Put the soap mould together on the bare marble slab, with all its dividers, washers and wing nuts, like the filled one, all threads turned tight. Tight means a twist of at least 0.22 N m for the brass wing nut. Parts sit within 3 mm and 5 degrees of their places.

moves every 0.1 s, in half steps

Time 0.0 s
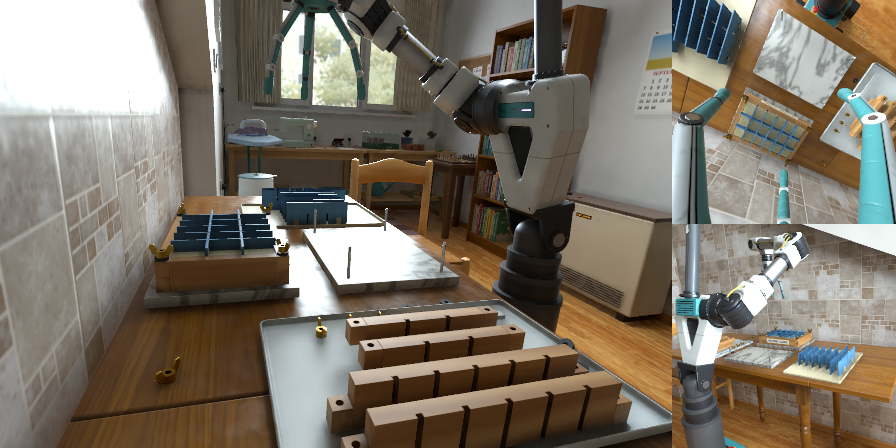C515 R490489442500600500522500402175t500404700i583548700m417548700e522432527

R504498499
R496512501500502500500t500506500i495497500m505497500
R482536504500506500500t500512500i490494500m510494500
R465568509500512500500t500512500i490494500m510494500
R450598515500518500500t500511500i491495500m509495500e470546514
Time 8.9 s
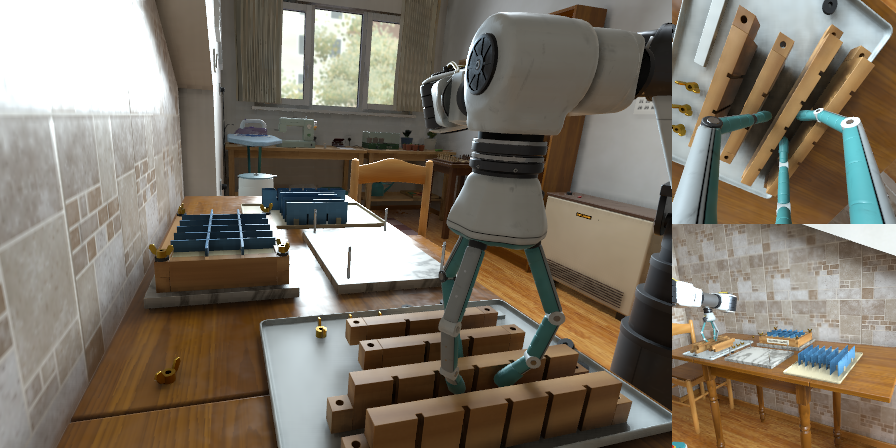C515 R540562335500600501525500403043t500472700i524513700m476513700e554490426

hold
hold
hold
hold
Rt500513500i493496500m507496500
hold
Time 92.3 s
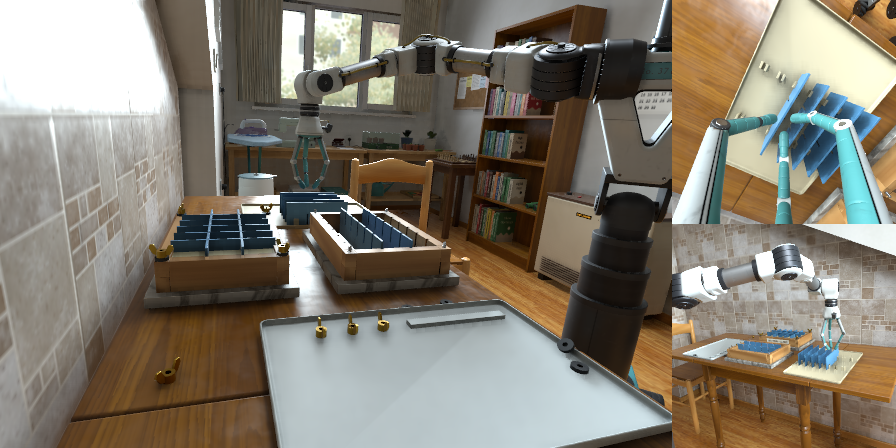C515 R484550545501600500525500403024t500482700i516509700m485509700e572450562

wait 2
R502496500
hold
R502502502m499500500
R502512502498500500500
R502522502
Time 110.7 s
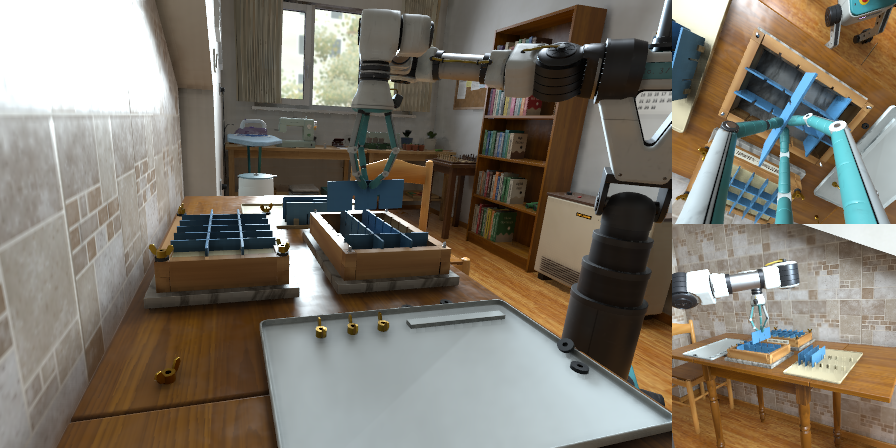C515 R522532449500600501526501404006t500493700i509506699m492506700e549461536

R545518403
R527518443
hold
hold
hold
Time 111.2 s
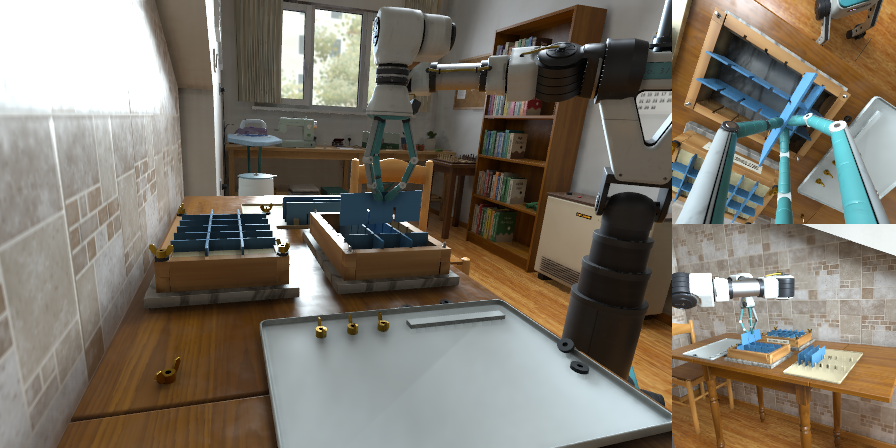C515 R527535436500600501526501404006t500493700i509506699m492506700e544471526

hold
R503502504494502501500
R501508506490504502500
R502514508490504502500
R503518505
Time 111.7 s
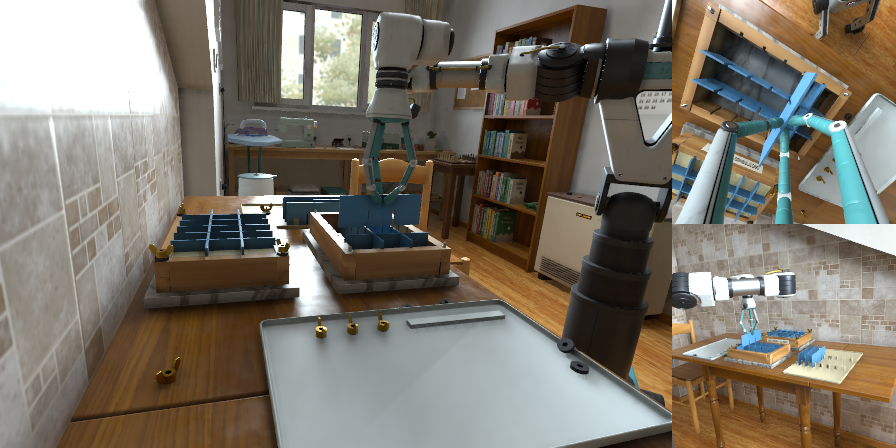C515 R527537437499600497525497403006t500493700i509506699m492506700e545469529

R504520501
R504520499
R502518500
R502516502
R502512500
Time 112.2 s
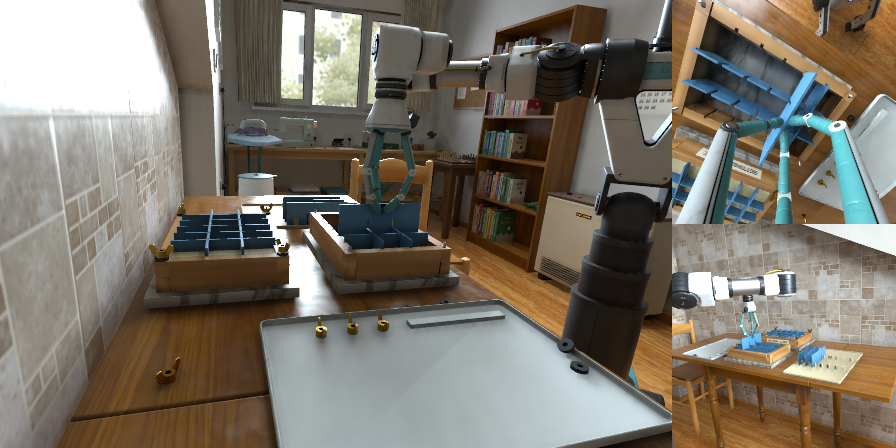C515 R527541437499600496525497403006t500493700i509506699m492506700e545468530

hold
hold
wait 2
R503502504
R501506504
R501510504
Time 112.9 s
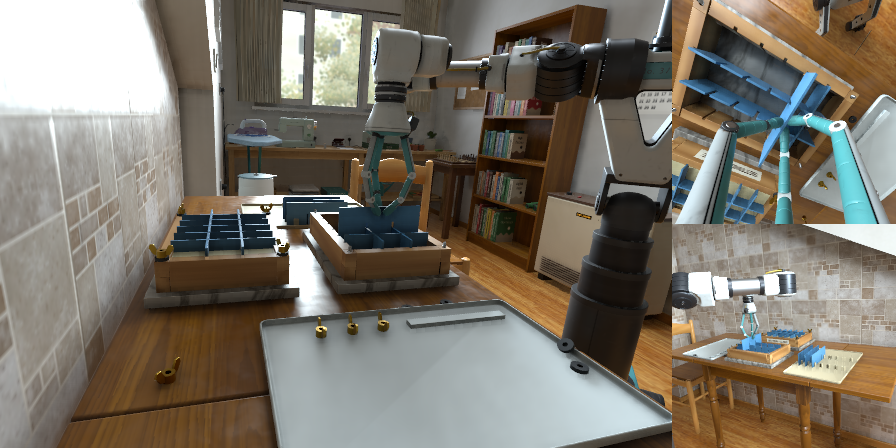C515 R527543437499600496525497403006t500493700i509506699m492506700e545468530

R502512502
R502514500
R502514500
R502510500
hold
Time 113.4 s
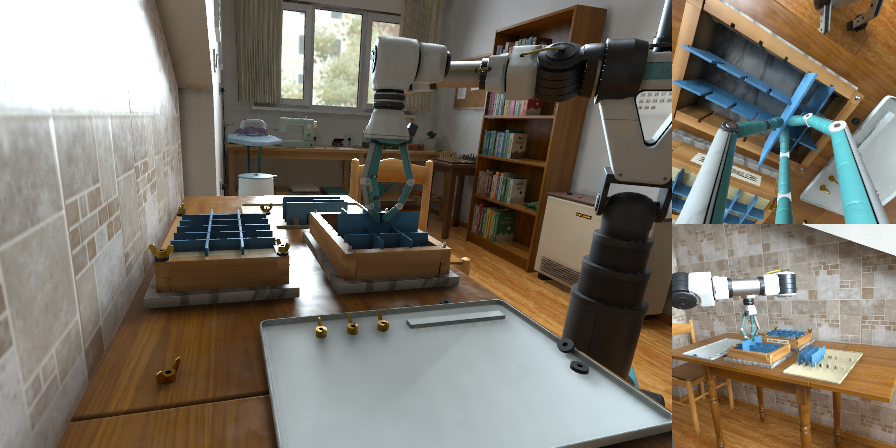C515 R527546437499600496525497403006t500493700i509506699m492506700e545469530

hold
hold
R504512501500500502500
R504528501503500504500
R506536501
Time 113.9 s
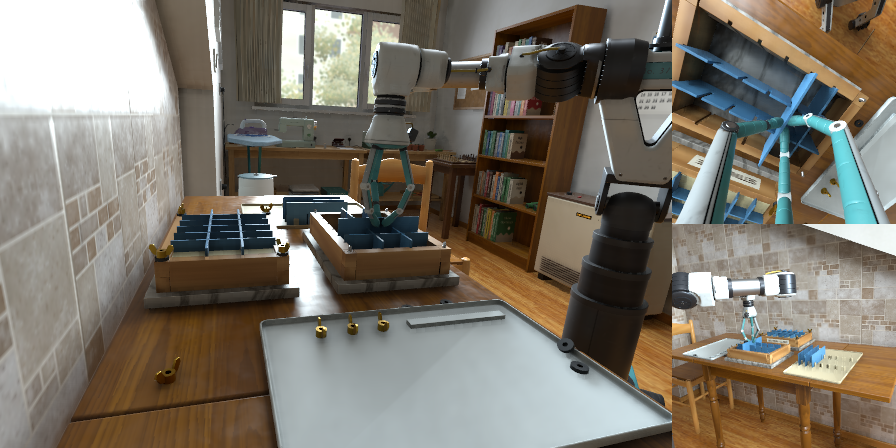C515 R527549437498600497525498403006t500493700i509506699m492506700e545469530

R504532499503500504500
R504520499
R502510502
R502504502
hold
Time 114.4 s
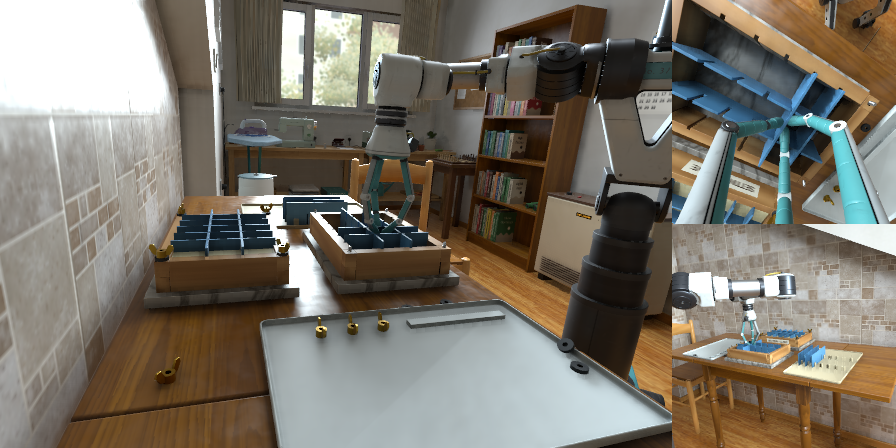C515 R527553437497600498525499403006t500493699i509506699m492506700e545471529

Rt500501500i500500501m497499499
Ri500499501m496499499
Rm495498498
Ri500497500m496496499
Ri500498500m499498500
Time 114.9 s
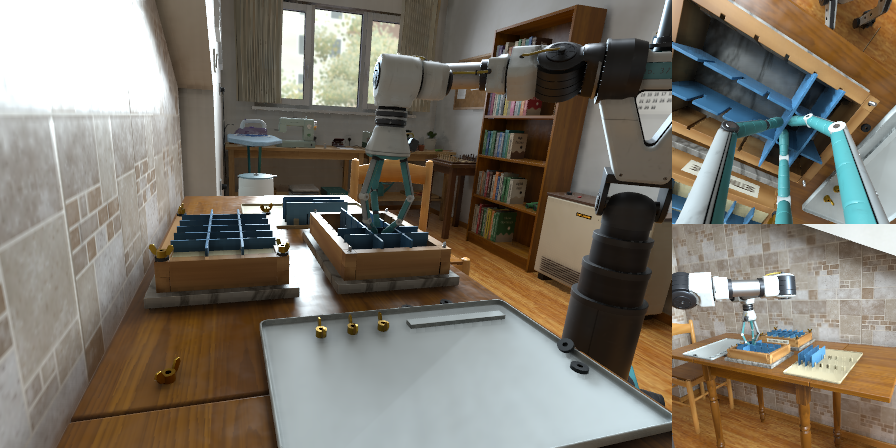C515 R527553437497600498525499403009t500492700i509507700m488507699e545471529

Rt500501500i500500499m502500501
Rt500499500i501501500m501501501
Rt500498500i502501500m500501500
Rt500497500i503501500m498501500
Rt500497500i503501500m497501500
Rt500494500i505502500m495502500
Ri506501500m496501500
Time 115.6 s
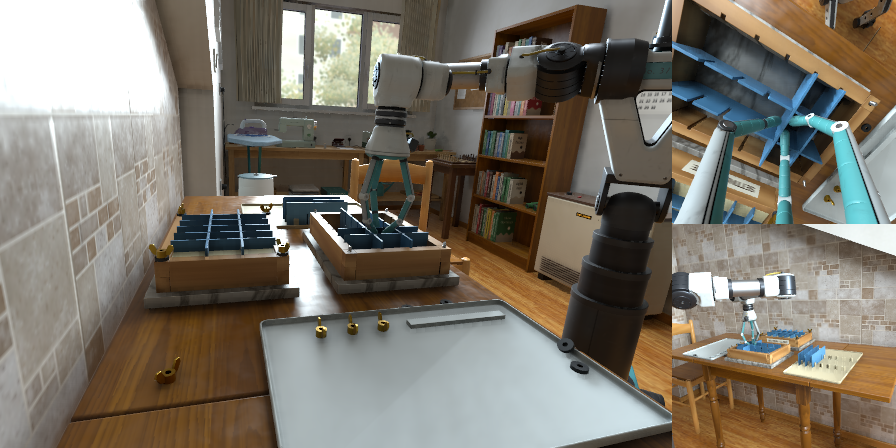C515 R527553437497600498525499403014t500488700i511508699m488509699e545471529

Ri506501500m495501500
R504498499
Rt500500499i506500501m495500501
Ri507500501m494501501
Ri507500502m494501502
R504498497i508501502m494501502
R505494497m493501502
R505484497i508501502
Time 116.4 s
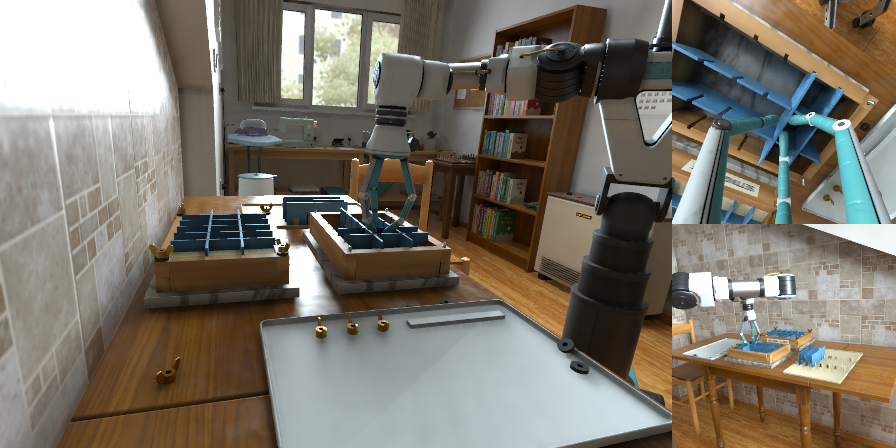C515 R527553437497600498524499403018t500485699i513507699m485508699e545471528

R504468497i508502502m493502502
R504452499i507502502
R502450500
R502464502i498500500m503500499
Ri494498499m506498499
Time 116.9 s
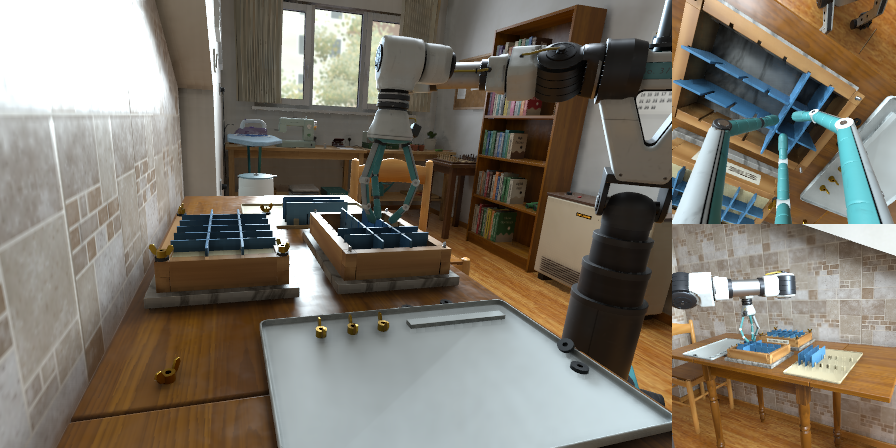C515 R527546436497600498525499403027t500485699i520509701m480510701e545470529

Ri493498499m507497499
hold
hold
R490492529m501500500
R476490560
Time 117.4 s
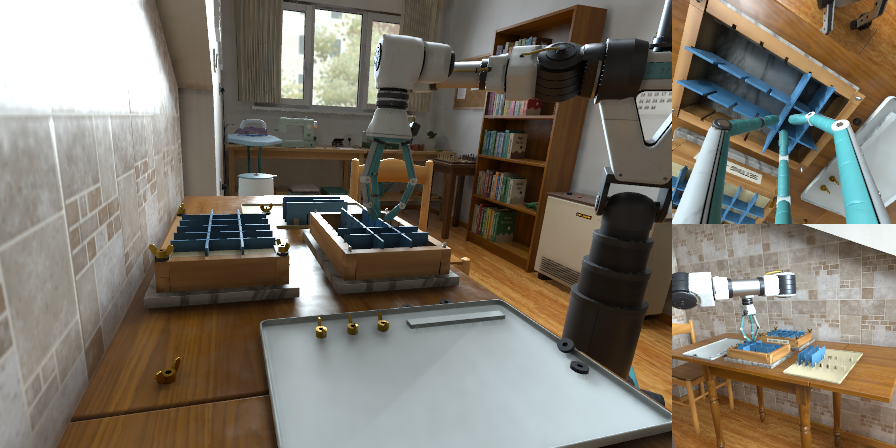C515 R527545437497600498525499403017t500485699i513507700m487507700e545469529

R459490605e542422575
R447492634e557406586
R436494652500500498500
R432496662502500498500
R431496666
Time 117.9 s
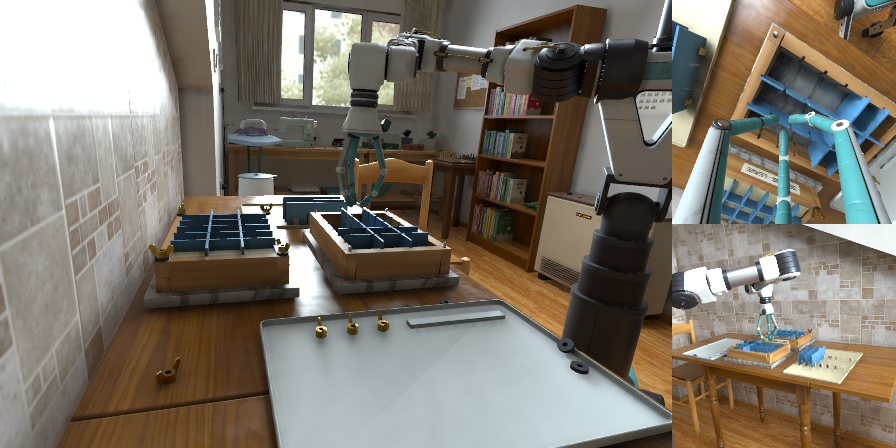C515 R516545462498600498525499403017t500485699i513507700m487507700e556451545

R431496666
R431494666502500500500
R431496666
R431496666502498500500e537480529
R431498666e528492525
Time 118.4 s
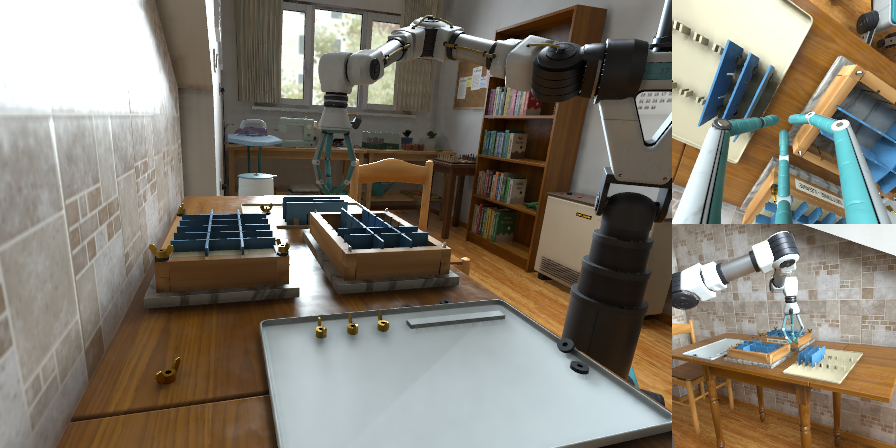C515 R502544496499600499525499403017t500485699i513507700m487507700e568439555

R432498664502498500500e518504519
R437504654502500500500
R450520623
R467536585
R483532546
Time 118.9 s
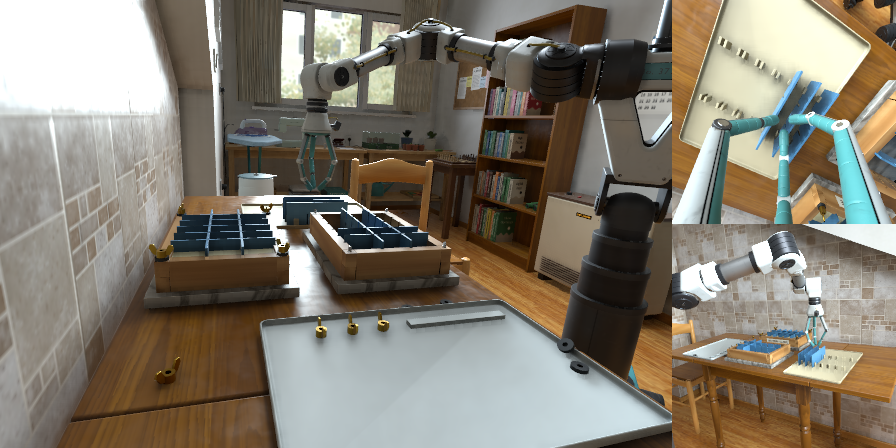C515 R489548526500600499525499403017t500485699i513507700m487507700e571440558

hold
R501504506
hold
hold
hold
R502508500t500497500i503502500m497502500
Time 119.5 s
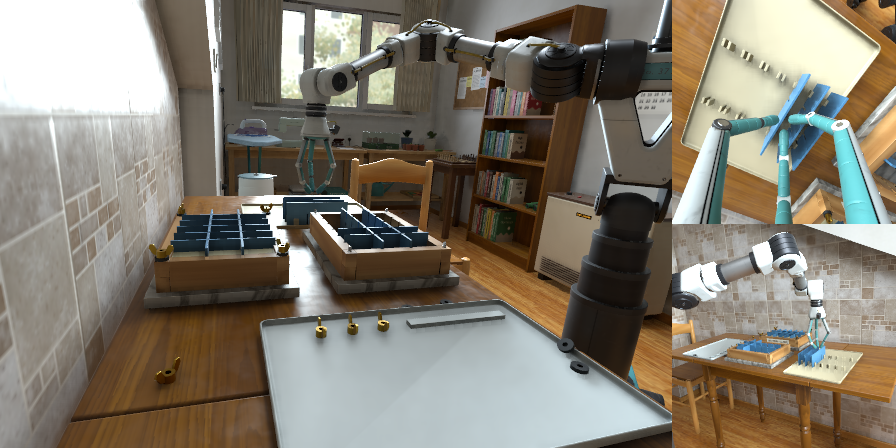C515 R489550527500600500525500403017t500485699i513507700m487507700e570441557

R500518500502498500500
R500528500
R502530500
R502528502
R504522501
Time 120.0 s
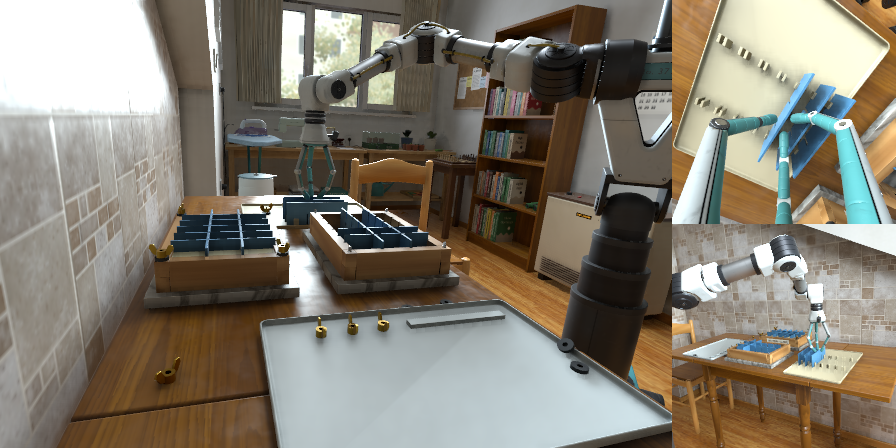C515 R488555527500600500526500404024t500482699i516509700m484509700e568443556

R502514502
hold
hold
hold
Rt500511500i493496500m507496500
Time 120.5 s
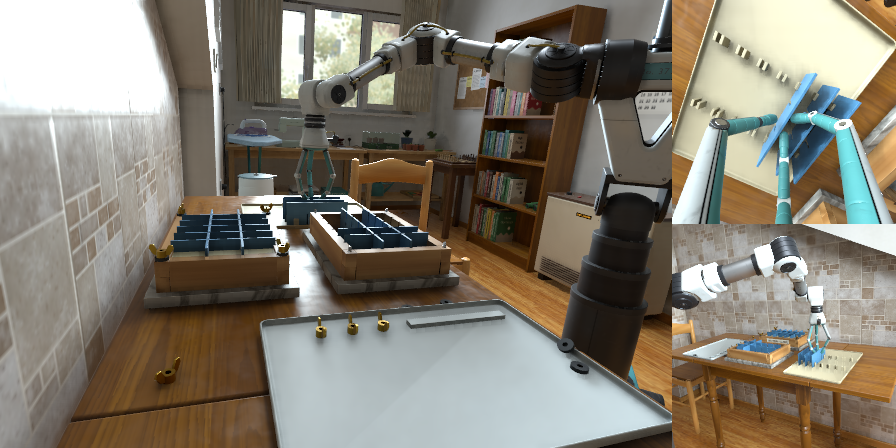C515 R488558527500600501526501404024t500482699i516509700m484509700e568443556

Rt500512500
hold
Rm502499500
Rt500504500i498498499m502498500
Rt500506499i497497498m502497499
Rt500507499m503496498
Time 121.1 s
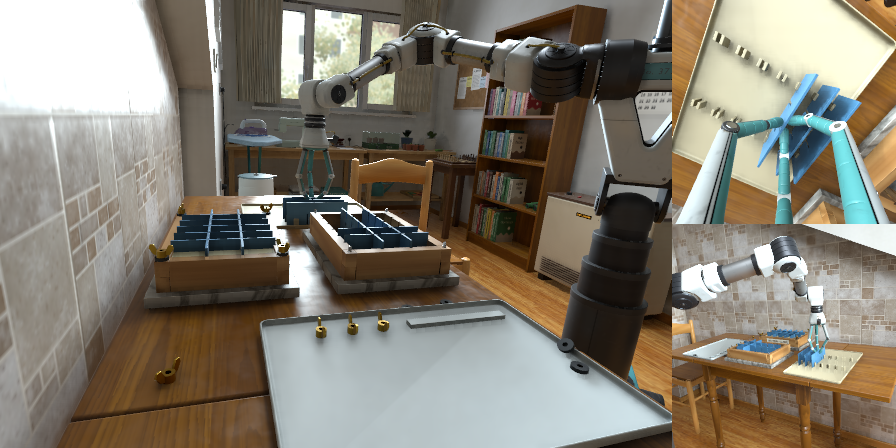C515 R488557527500600501526501404008t500493700i510507700m490506700e568443556

Rt500507498i496495497
Rt500507497m503495497
Rt500507496i496493497m504494497
hold
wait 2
R504466499
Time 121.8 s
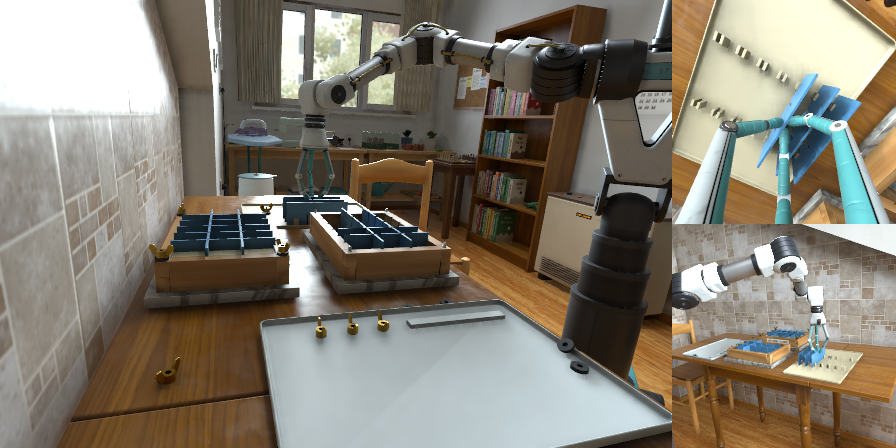C515 R488558527500600501526501404006t500493699i509506699m491506699e568443556

R504434499
R504388497
R509366486
R524376450
R546408408
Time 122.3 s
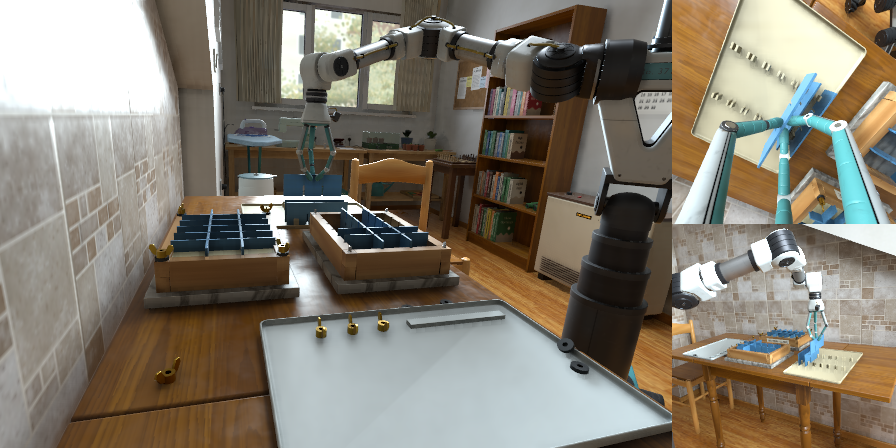C515 R489539525499600501526501403006t500493699i509505699m491506699e573438558

R561448373
R569474355
R574490345
R575496343
R575498343e450536468
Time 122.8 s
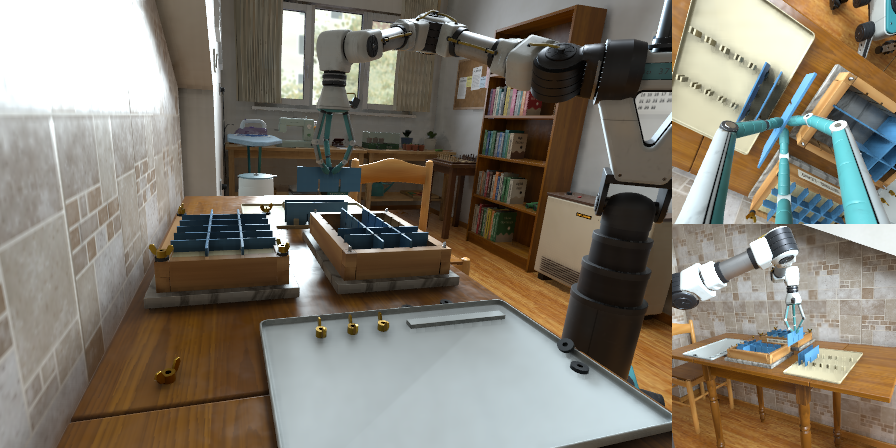C515 R500532500499600501526501404006t500493699i509505699m491506699e570436555

R575498343
R575498343
R573498343
R572500348
R569500355
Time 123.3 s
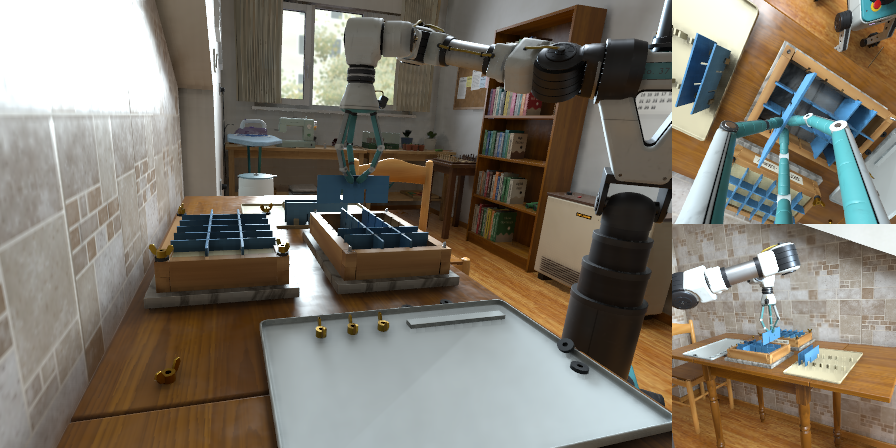C515 R516532465500600501526501404006t500493699i509505699m491506699e557447546

R559510381
R545518411
R528518449
R515510476
hold
